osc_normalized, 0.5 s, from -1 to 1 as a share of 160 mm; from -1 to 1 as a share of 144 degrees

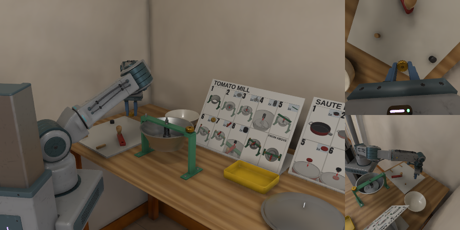R 659 -119 71, 0 0 -100, -2 100 0, 28. Camera -849 -504 656, 93 11 -36, 12 -99 0

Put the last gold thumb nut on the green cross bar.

[-0.532, -0.235, 0.426, 0.002, 0.003, 0.327, 1.00]
